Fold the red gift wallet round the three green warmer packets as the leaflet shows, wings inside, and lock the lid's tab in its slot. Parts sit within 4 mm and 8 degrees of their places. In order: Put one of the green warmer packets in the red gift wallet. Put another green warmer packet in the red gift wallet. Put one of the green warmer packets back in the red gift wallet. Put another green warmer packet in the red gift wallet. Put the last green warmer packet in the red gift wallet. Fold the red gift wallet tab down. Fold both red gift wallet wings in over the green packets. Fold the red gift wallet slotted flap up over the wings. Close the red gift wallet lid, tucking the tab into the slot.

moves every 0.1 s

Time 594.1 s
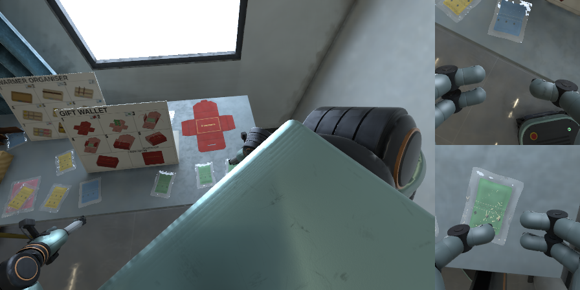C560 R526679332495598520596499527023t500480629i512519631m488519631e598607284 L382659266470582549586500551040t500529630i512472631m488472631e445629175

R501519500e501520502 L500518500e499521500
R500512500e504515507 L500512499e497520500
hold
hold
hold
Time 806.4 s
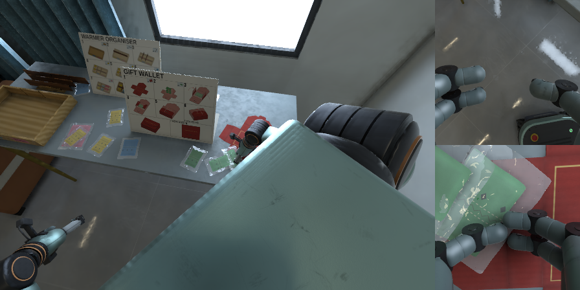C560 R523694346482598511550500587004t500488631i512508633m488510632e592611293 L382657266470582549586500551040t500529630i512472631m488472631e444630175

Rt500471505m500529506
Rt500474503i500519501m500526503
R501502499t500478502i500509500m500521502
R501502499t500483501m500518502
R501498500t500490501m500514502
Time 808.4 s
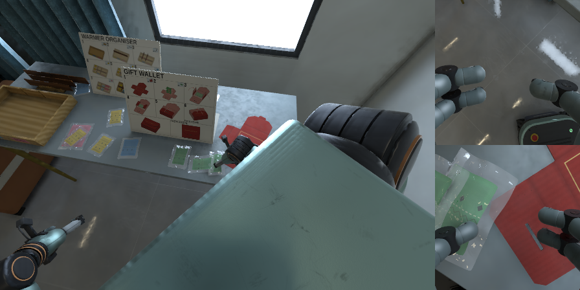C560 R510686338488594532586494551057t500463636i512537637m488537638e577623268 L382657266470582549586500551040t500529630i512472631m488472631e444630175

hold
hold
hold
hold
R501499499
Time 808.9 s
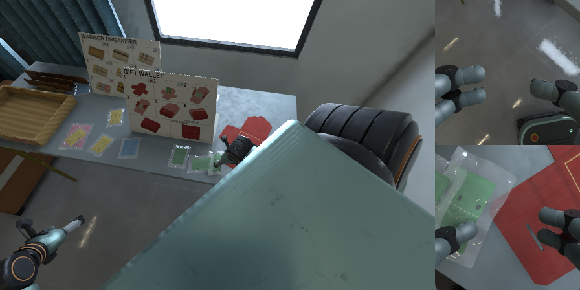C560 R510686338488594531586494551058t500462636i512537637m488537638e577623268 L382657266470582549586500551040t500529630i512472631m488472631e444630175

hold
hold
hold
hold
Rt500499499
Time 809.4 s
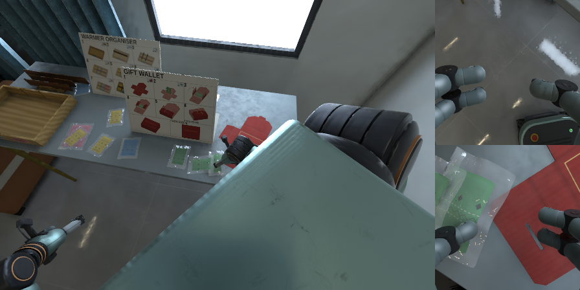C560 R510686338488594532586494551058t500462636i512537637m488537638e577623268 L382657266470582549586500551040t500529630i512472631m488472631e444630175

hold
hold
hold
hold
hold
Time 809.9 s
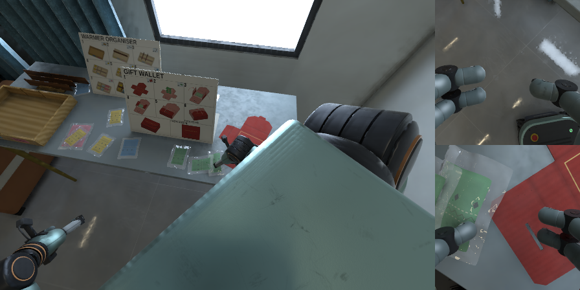C560 R510686338488594531586494551058t500462635i512537637m488537638e577623268 L382657266470582549586500551040t500529630i512472631m488472631e444630175

hold
Rt500500501
hold
hold
Rt500501500
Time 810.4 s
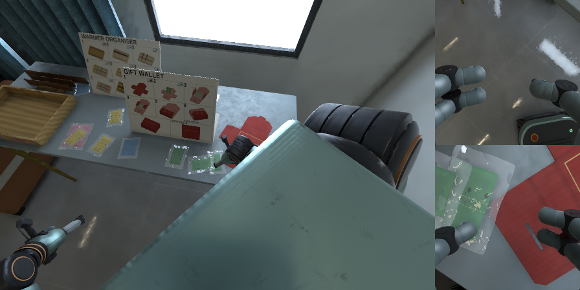C560 R510686338488594532586494551058t500461636i512537637m488537638e577623268 L382657266470582549586500551040t500529630i512472631m488472631e444630175

hold
R500500499t500502498i500498498m500498497
R492501499500503500500t500503500i500498500m500498500
R482501498499506500500t500501499i500499498m500499498
R475501497498509500500t500502500i500498500m500499500
R472502497497509500500t500506499i500495499m500495499
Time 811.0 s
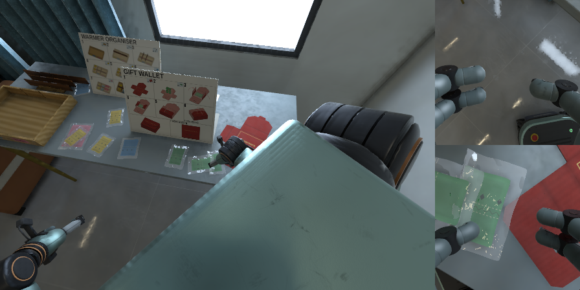C560 R504687337490595531589495545054t500464635i512535636m488535636e566627264 L382657266470582549586500551040t500529630i512472631m488472631e444630175

R472502497497509500500t500499499i500500499m500500499
R472503497497510500500t500500499i500500499m500499499
R477506497498508500500t500497499i500503499m500502499
R483510497498506500500
R491512498
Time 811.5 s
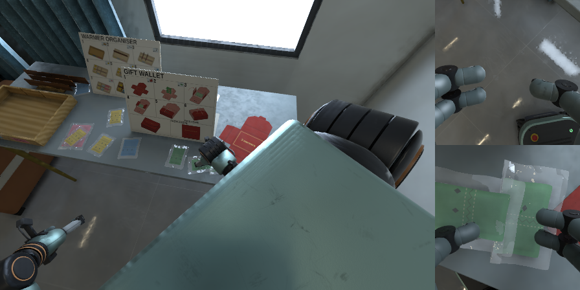C560 R492690336495596527595496531053t500465634i512535635m488534635e548631261 L382657266470582549586500551040t500529630i512472631m488472631e445630175

R497512499
R501510500
R502508500
R501505500
Rt500498502i500502503m500504504
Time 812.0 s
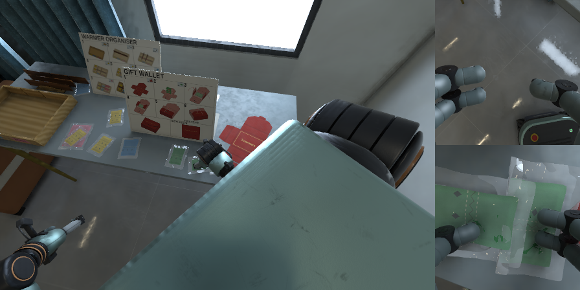C560 R490694336495596528595496531052t500465633i512535634m488534634e546631261 L382657266470582549586500551040t500529630i512472631m488472631e444630175

R503503498500501500500t500497503m500505505
R505501498t500495504
R506501498499501500500t500493505i500503504m500510508
R506500498499501501500t500495503i500501501m500509505
R506500498t500495505i500504506m500512509
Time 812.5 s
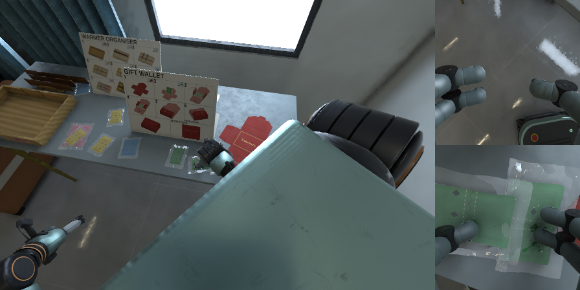C560 R491693336495596527596497529058t500461637i512539639m488534639e547631261 L382657266470582549586500551040t500529630i512472631m488472631e445630175

R506500498500501500500t500499502i500500502m500513506
R507500498500502500500t500498505i500504507m500519510
R507501498t500502501i500500501m500516505
R507502499t500495505i500506504m500520505
R507505499t500498503i500501502m500515502
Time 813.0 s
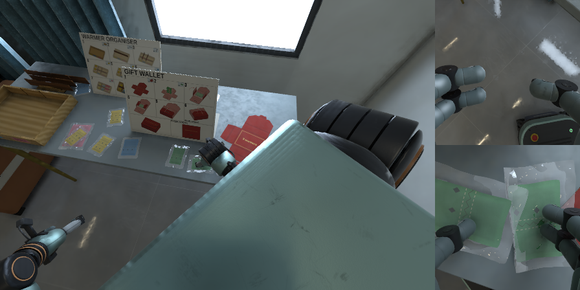C560 R493691336496596528596496527067t500459642i512542644m488543648e549631261 L382657267470582549586500551040t500529630i512472631m488472631e445630176

R507505499499501501500t500491503i500507502m500519500
R507505499t500495501i500503501
R507505499499501501500t500491500i500506500m500517498
R507505500t500493500i500504500m500513498
Rt500493500m500508498
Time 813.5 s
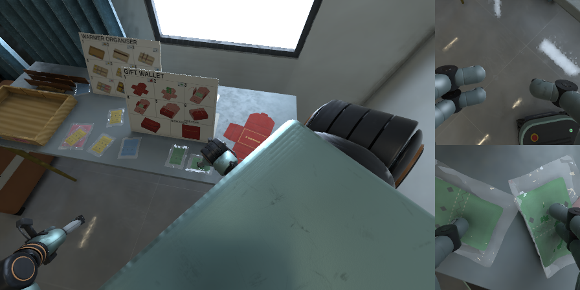C560 R495691336496596528597496526089t500449645i512550646m488561648e550631261 L382657266470582549586500551040t500529630i512472631m488472631e444630175

Rm500502499
Rt500496500m500498499
Rm500496500
Rt500497501m500493500
Rm500492500
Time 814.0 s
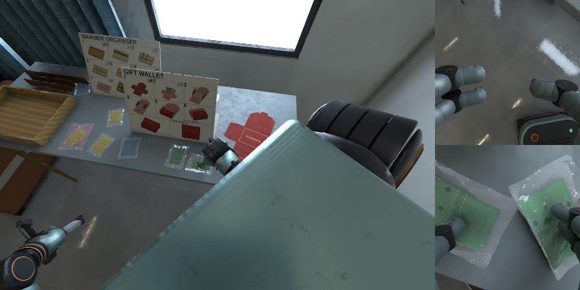C560 R495691336495596528597498526093t500446645i512551646m488562646e551631262 L382657266470582549586500551040t500529630i512472631m488472631e444630175

Rt500498501m500490500
Rm500491500
Rt500498500m500492501
Rm500493501
Rt500499500m500493501
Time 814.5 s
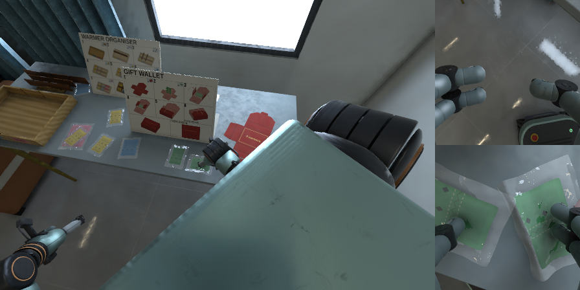C560 R495691336495596528597498526089t500446646i512551646m488554646e552631262 L382657266470582549586500551040t500529630i512472631m488472631e444630175

R501502499m500493501
R501499499
R500496499m500493501
R500493499t500500499
R501491499m500501500
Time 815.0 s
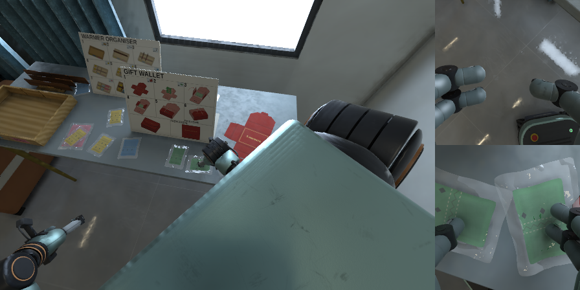C560 R495690336496596527597497526086t500446646i512551646m488547647e551631261 L382657266470582549586500551040t500529630i512472631m488472631e444630175

R501491499t500502500m500504500
R501492499
hold
hold
hold
hold
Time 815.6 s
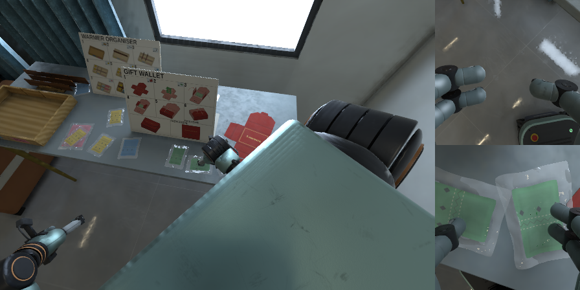C560 R495687335496596527597497526086t500448646i512551646m488551647e551631261 L382657266470582549586500551040t500529630i512472631m488472631e444630175

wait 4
R502499500
hold
hold
hold
R500500500
B500501499
R500499501 B499502498
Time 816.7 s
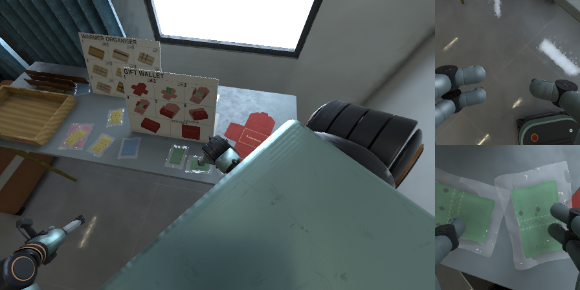C560 R495687336496596527597497526086t500448646i512551646m488551647e552631261 L382657266470582549586500551040t500529630i512472631m488472631e444630175

R500499503 B499504497
R500499504500499500500 B499506495
R500499505 B499507494
R499499505500498500500 B498508493
R499499506500498500500 B498509492
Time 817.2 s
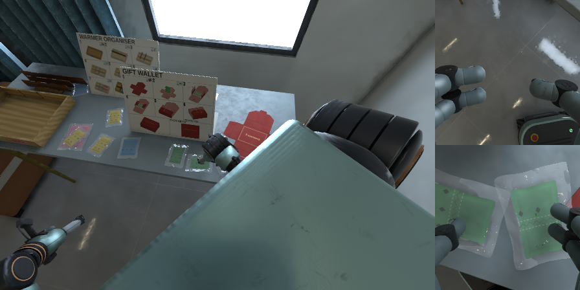C560 R495687338495596527596497527086t500448646i512551646m488551647e552631264 L382657266470582549586500551040t500529630i512472631m488472631e444630175

R499499507500498500500 B497511490
R499499509500498500500 B497512489
R499499510500498500500 B497513489
R498499509501498500500 B497513488
R498500510501497500500 B497514487
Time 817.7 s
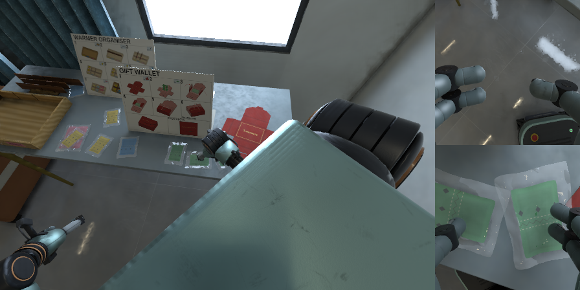C560 R494687343495596527595497531086t500448646i512551646m488551647e552632270 L382657266470582549586500551040t500529630i512472631m488472631e444630175

R498500511500497500500 B497515486
R498499512500497500500 B497516486
R497498512500497500500 B496516486
R497499512500497500500 B496517485
R497499512500497500500 B496517484
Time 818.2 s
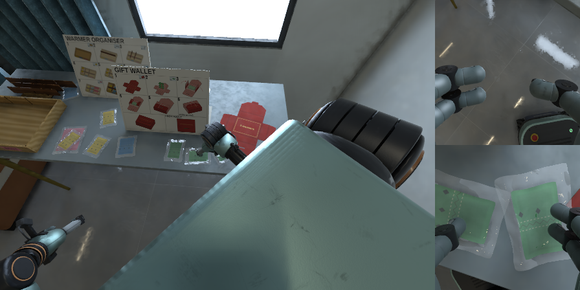C560 R492687349493596527593497536086t500448646i512551646m488551647e552632276 L382657266470582549586500551040t500529630i512472631m488472631e444630175

R497499512500497500500 B496517484
R497499512500497500500 B496517485
R497499512500497500500 B497517485
R497499512500497501500 B497517485
R496499512500497501500 B496516486
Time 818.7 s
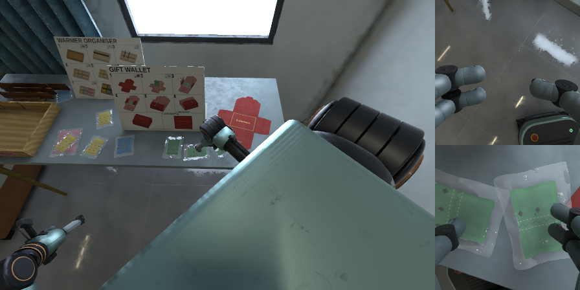C560 R490687356492596526591497541086t500448646i512551646m488551647e551632284 L382657266470582549586500551040t500529630i512472631m488472631e444630175

R497499511500497500500 B496516486
R497499511501497500500 B496516486
R497499510501497500500 B497514487
R496500510500497500500 B497514487
R496499509 B497513488
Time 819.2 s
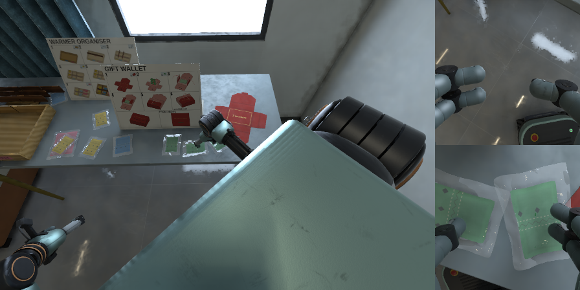C560 R488687362490596526589497546086t500448646i512551646m488551647e549632289 L382657266470582549586500551040t500529630i512472631m488472631e444630175

R497499508500498500500 B497512489
R498499507 B498511490
R498499506500498500500 B498510491
R498499505 B498508493
R499499505500499500500 B498507494
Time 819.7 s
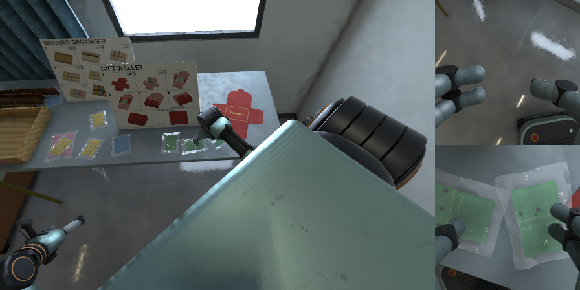C560 R487687365490596525587496549086t500448646i512551646m488551647e547631293 L382657266470582549586500551040t500529630i512472631m488472631e445630175

R499499504 B499506495
R499499503500499501500 B499504496
B499503497
R501500501500499500500
hold
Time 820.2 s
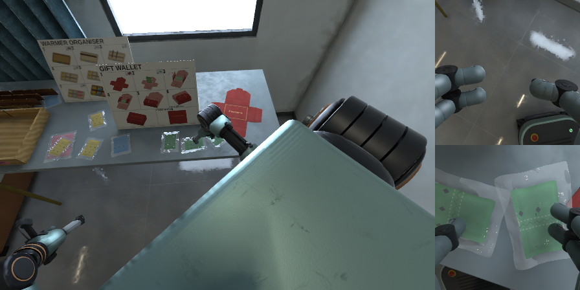C560 R486687367489596525587497550086t500448646i512551646m488551647e547631294 L382657266470582549586500551040t500529630i512472631m488472631e444630175

hold
R501498500t500501500i500499500
R501489500t500509497i500490497m500491497
R502480501501501500500t500512493i500488493m500489494
R511481507503506500500t500511493i500487490m500488491
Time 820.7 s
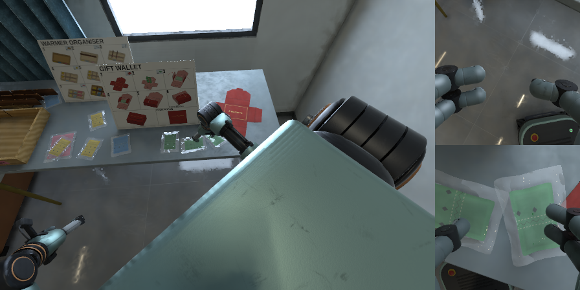C560 R486683367489596526587497550071t500455643i512543644m488544645e547631295 L382657266470582549586500551040t500529630i512472631m488472631e444630175

R521489513505512499500t500507493i500487487m500487486
R529497519507516499500t500511490i500489490m500489489
R530501521508518499500t500509495i500500501m500500501
R531504522508518499500t500509498i500498502m500498503
R531504521508518499500t500496501i500498498m500498498
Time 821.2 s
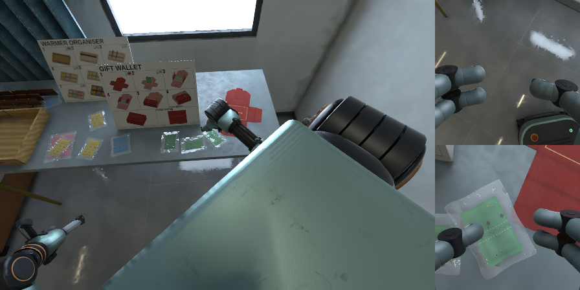C560 R499682377499592538597491524046t500470633i512533635m488533636e555629298 L382657266470582549586500551040t500529630i512472631m488472631e444630175

R532504522509518499500t500498497i500498495m500498494
R531503522509518499500t500499496m500500495
R530503521508517498500t500503496i500499499m500499498
R528503520507516498500
R521502515506513499500t500502499
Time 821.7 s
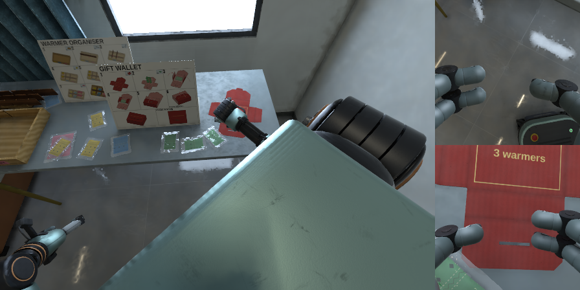C560 R516684389515586549599488491042t500469629i512529631m488529630e559627302 L382657266470582549586500551040t500529630i512472631m488472631e444630175

R515501510505509500500
R508500504t500501500m500499500
R504499501501502499500
hold
R500499499500500500500
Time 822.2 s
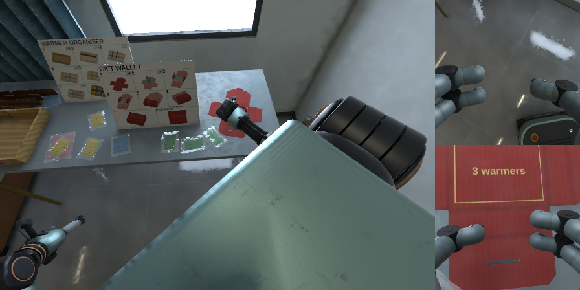C560 R520684392520584551597488481040t500471629i512528631m488528630e560626303 L382657266470582549586500551040t500529630i512472631m488472631e444630175

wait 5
R500499499
hold
hold
R500506502
R501513506
R501518507500500501500
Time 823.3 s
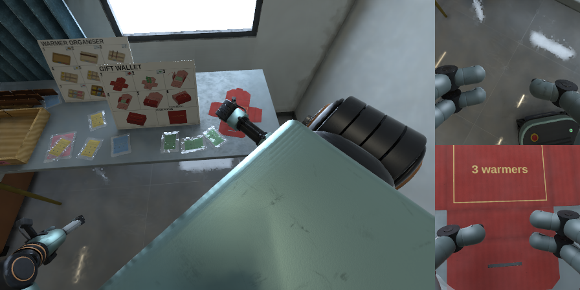C560 R520687394520584551598488482040t500471629i512528631m488528630e558626303 L382657266470582549586500551040t500529630i512472631m488472631e444630175

R500518506
R500516503501500501500
R501511501
R501505499
hold
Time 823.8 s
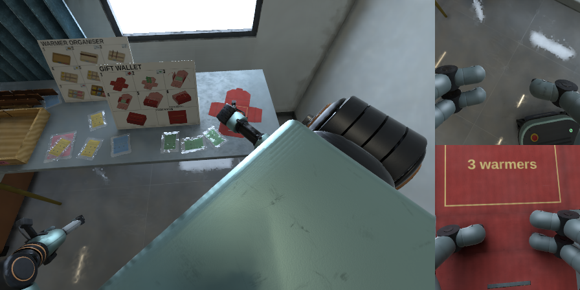C560 R520694396519584552598489482040t500471629i512528631m488528630e556627304 L382657266470582549586500551040t500529630i512472631m488472631e444630175

Rm500500501
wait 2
R503501497500499500500
R507501495500496500500m500500502
R513501491500493500500
R518501488500491500500m500502502
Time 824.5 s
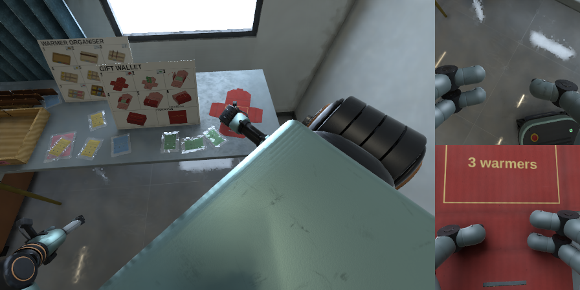C560 R522694394517583553599489487039t500471629i512528631m488526630e560626302 L382657266470582549586500551040t500529630i512472631m488472631e445630175

R521502487500489501500m500503502
R523502486499487500500m500504502
R524502485499486500500
R524501486500486500500m500505503
R525501486500485500500m500505503
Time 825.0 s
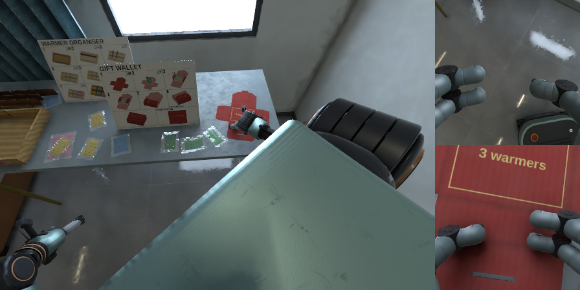C560 R532694388504584555599489509039t500471629i512528631m488526630e578620299 L382657266470582549586500551040t500529630i512472631m488472631e444630175

R524502487500485500500m500506503
R521502488499487501500
R519502489499489501500
R516502491500492500500m500506502
R512502494500495500500
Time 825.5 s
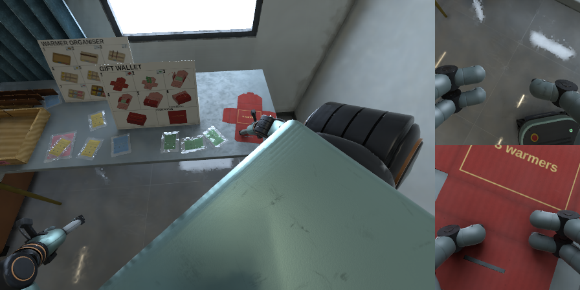C560 R541694383492584554595489531040t500471629i512528631m488528630e593609299 L382657266470582549586500551040t500529630i512472631m488472631e444630175

R507502496499497500500
hold
hold
R502501499500500501500m500503502
hold
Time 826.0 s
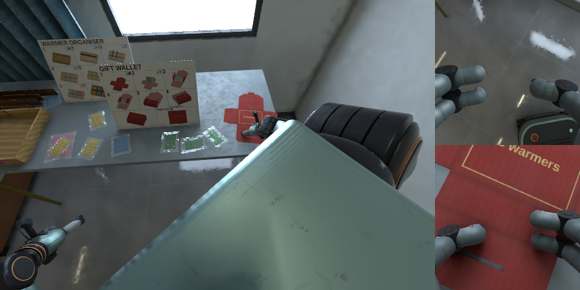C560 R542694383491584554594489533041t500471629i512528631m488530631e595607300 L382657266470582549586500551040t500529630i512472631m488472631e444630175

Rm500502502
hold
R502495499m500502502
R502489499t500496501i500505501m500506503
R500486503499501500500t500492507i500513512m500514512
R500489506498502500500t500483515i500517515m500515513
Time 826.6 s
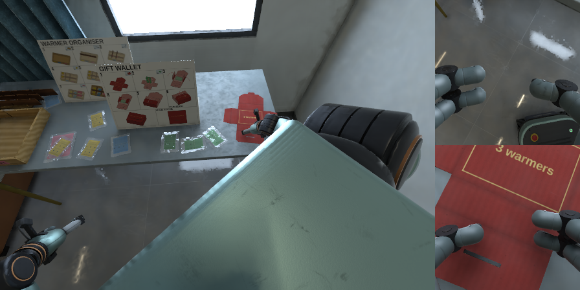C560 R543691383491584553594489533049t500468631i512532634m488535635e597603302 L382657266470582549586500551040t500529630i512472631m488472631e444630175

R500493508496503500500t500477514i500521512m500518511
R500495510496504500500t500472509i500525506m500522505
R500497511496504500500t500472503i500527502m500525502
R500497511496503501500t500480501i500520501m500519501
R500497510496503501500t500488499i500512500m500512500
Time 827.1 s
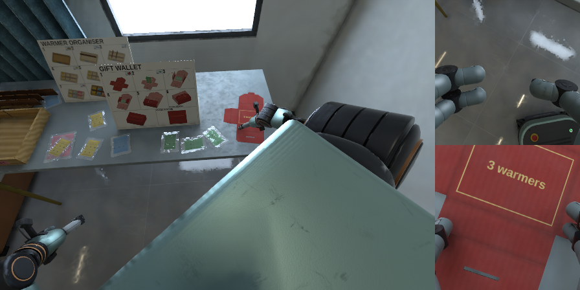C561 R543689388494588548596492528123t500430646i512570647m488569647e594603307 L382657266470582549586500551040t500529630i512472631m488472631e444630175

R501497510496504500500i500504500m500504500
R500497510496504500500
R500497510496503500500
R500497510496503500500
R500497510496503500500
